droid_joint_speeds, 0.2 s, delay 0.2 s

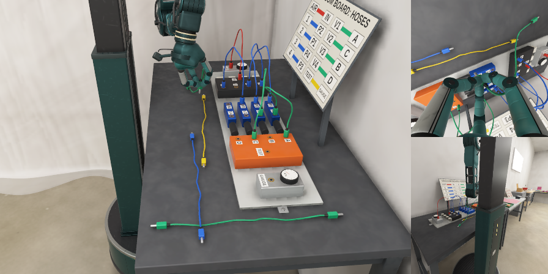R joints 77 -6 127 -16 -113 -128, 152 -215 165, 27 28 -92, 66 64 39, 2, tips 0 -2 147, 10 6 151, -12 7 151. Torso joints 826. Base. Camera 75 -1262 647, 8 84 -54, 100 -10 0

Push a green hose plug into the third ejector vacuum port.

[-0.49, 0.25, -0.73, 0.30, 0.16, 1.03, 0.85, 0.000, -0.006, 0.003, 0.000, 0.005, 0.000, 0.000, 0.005, 0.000, 0.000, 0.000, 0.000, 0.00]
